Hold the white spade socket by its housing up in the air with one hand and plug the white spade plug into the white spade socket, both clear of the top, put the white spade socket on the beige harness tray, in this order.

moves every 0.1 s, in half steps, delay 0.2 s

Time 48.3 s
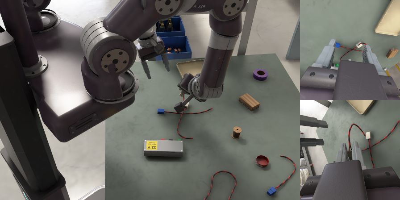C544 R533698468479566573579555473015e542590426 L511703493526596491594477527066e479579495

R566458496516510528500 L551526461536536512488
R568458495516508528500 L549524462536536512500
R568458495514508529500 L550524463538536511497
R564458492514506529500 L547522463538534507500e523554428
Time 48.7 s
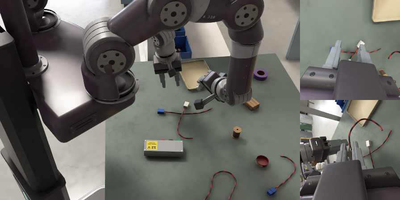C544 R546691467474553580566570475015e549591417 L521708486516598509599484500041e486586478

R558460491513506527500 L541520464535532506500
R548466493510506520500 L532514472528526503500
R532476498508504512500 L521508482518518503500
R515486502504502507500 L509504492510510501500
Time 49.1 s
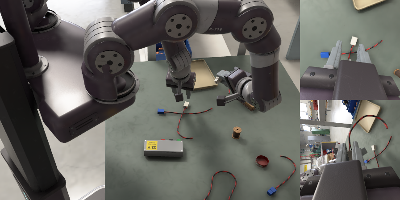C544 R562681465468538587547586480015e553595411 L532714476513593534595497470038e491597462

R504494502502502503500
hold
hold
hold
